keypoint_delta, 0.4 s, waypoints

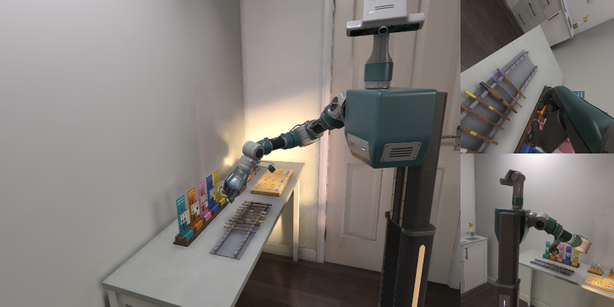R -13 502 1115, -30 89 34, -44 18 -88, 11, tips 17 28 107, 18 65 108, 7 43 74, -10 40 66, -21 39 59. Base. Camera 625, -1 26 97, 100 5 0

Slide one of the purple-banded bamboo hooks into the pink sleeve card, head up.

R462590446592517472594520472t500500500i500500500m500500500r500500500l499500499 B500500500
